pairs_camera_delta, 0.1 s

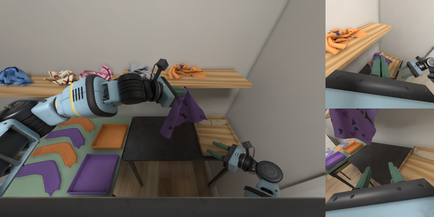R 252 197 552, -65 -20 73, 72 -45 52, 50. L 79 -66 430, 79 -6 60, 44 74 -51, 2. Base. Head 0 42. Camera 680, 0 -74 -67

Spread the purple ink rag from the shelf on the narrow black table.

R: position x=+0 y=+0 z=+0 | L: position x=-25 y=-3 z=-8 rotation rx=+1.0 ry=-4.2 rz=+1.6 grip=+1 | base forward=+0 left=+0 turn_left=+0.0
